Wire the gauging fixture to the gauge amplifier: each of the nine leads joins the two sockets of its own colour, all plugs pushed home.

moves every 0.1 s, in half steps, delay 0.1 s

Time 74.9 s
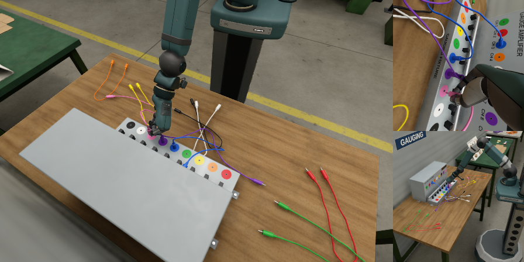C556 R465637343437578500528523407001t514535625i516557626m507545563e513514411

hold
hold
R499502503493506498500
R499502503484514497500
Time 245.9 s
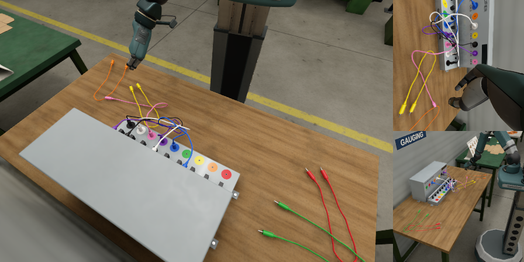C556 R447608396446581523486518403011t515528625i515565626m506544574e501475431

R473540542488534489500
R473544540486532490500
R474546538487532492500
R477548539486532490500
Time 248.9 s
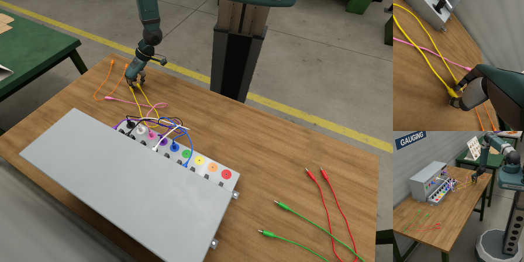C556 R435655417488598515422500438011t515528625i515565626m506544574e472515435

Rt500506500i500494500
hold
Rt500506500i500494500
Rt500505500i501492500
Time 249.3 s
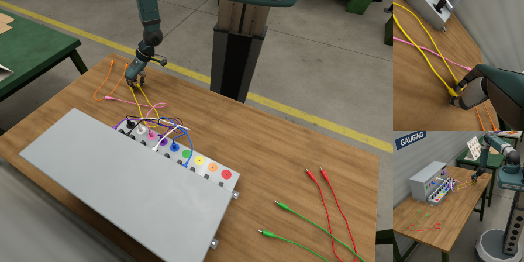C556 R435655417488598515422500438007t515532625i515563626m506544574e472515435

Rt500505500i501492500
Rt500501500i501491499
Rt500503499i501493498m500500499
Rm500500498
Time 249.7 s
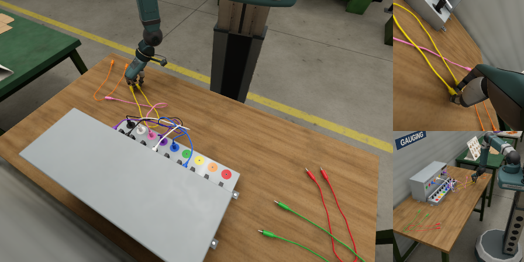C556 R434655417488598515422500438002t515535625i515559627m506544574e472515435

R503504501502498499500m500500497
R504504501508488506500t501504499i501495498m500500497
R504506501514478510500
R506506500515474514500
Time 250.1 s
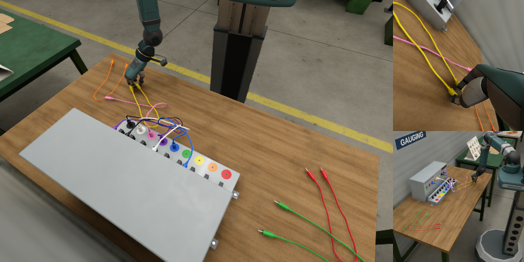C556 R434655417486598516424499435002t515534625i516558627m506544572e472515435

R506508498516472516500
R506508498516472518500
R506508498516472518500
R506508500517474520500
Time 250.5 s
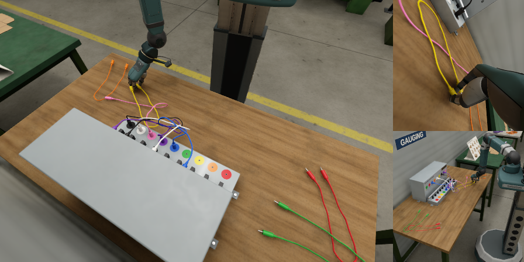C556 R435655417471593522437499422002t515534625i516558626m506544571e472517433

R506508500515474520500
R508508499514476523500
R506508500514476525500
R506508500512478525500
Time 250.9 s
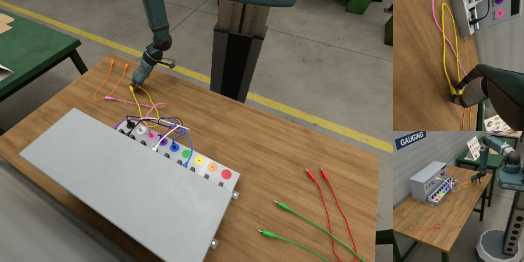C556 R435655417453585525452499412002t515534625i516558626m506544571e472521432

R506510500512480525500
R507510502511480528500
R506510500512482530500
R506510500512484530500
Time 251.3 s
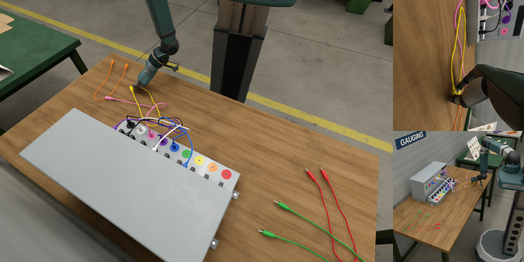C556 R435656417434572524465499406002t515534625i516558626m506544571e472527430

R506510500509486529500
R504508501506490519500
hold
hold
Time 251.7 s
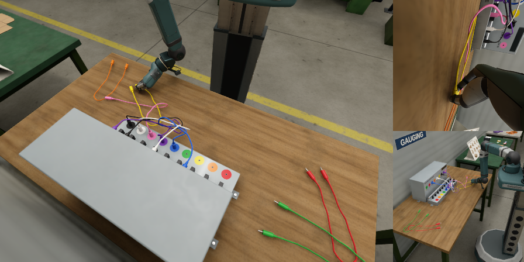C556 R436656417420557521475500403002t515534625i516559626m506544571e472535429

R501502502500500500500t501506498i501493498
Rt501510497i502489497m500500498
R505494503t502514495i503484494m500500497
R508484506m500500497
R511468509m500500497
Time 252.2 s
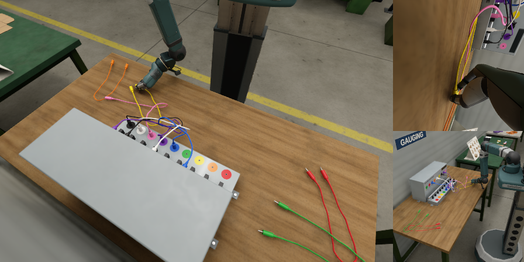C556 R436656417420556521475500403001t515536624i516559626m506544569e472535429

R514456512m500500497
R517448515
R520444517500502500500m500500497
R520444517
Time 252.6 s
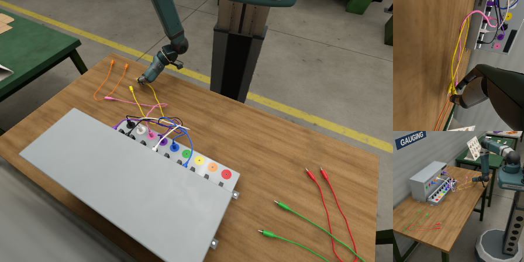C556 R439647419420556521475500403001t515535624i516557626m506544566e472528430

R518444517
R518444517
R520444517500502500500
R526448509495502497500i502487495m500501499
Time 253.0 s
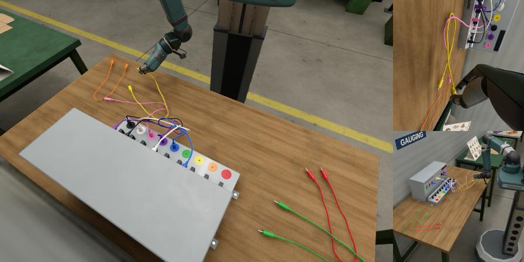C556 R443636423420556522474500404001t515535624i516557626m506544564e474516431

R532454500490502495500
R541462485485502492500
R552472471479500488500
R564482457474498485500
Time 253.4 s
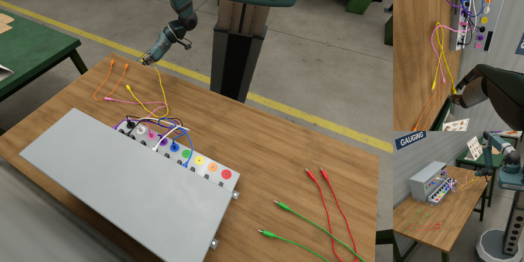C556 R450626423423560519472495404001t515535624i517557626m506545563e477507431

R569486447474496483500
R572488444473494481500
R572488442475492481500
R572490442474492479500
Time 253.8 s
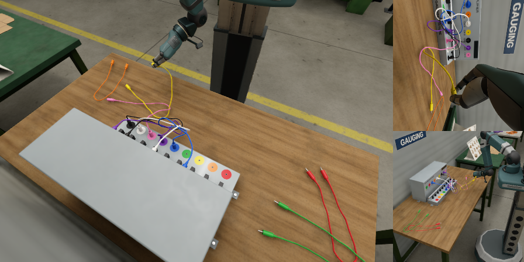C556 R464623412430572505473480406001t515535624i517557626m506545563e484504422

R574490441476492478500
R574490441476492476500
R574490441478492476500
R572490442480492475500
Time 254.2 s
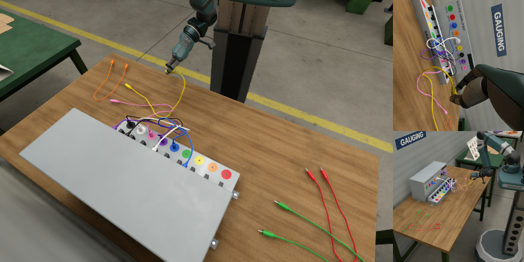C556 R479621400442581488474468409001t515535624i517557626m506545563e493502412

R572490442480492475500
R572490442481492473500
R572490442483492472500
R569492438483492472500
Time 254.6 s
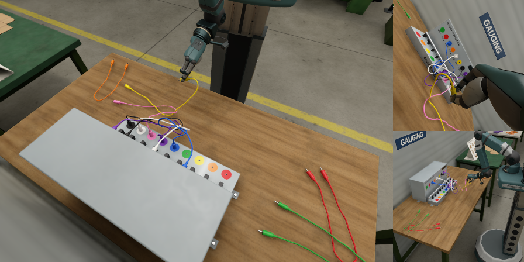C556 R494619388459587473472460412001t515535624i517557626m506545563e505500405

R564492436485494471500t503515495
R549494430486498469500
R533496425486502469500
R514498418487506471500
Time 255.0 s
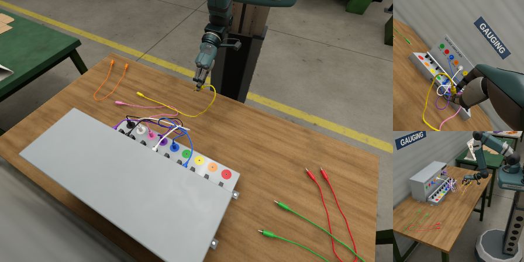C556 R507618374479590463467457416001t516535624i517557626m506545563e516496400

R502500413487510471500
R494502409488512468500
R490502409488512468500
R488502407488514470500
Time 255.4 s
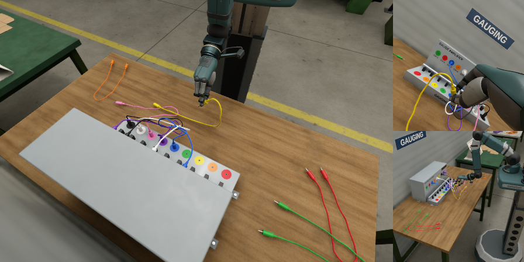C556 R509618356496589455452459423001t516535624i517557626m506545563e520495399

R488504407488514470500
R488504409488514470500
R487504412490514469500
R488510422490514469500
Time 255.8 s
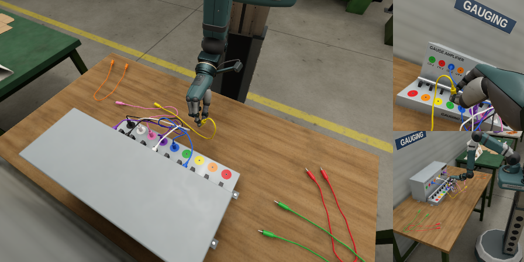C556 R507619337510585448437465431001t516535624i517557626m506545563e521498397

R490520434488516470500
R492536456488516470500
R493548473491516471500
R494554489492514475500t501514496i502485495
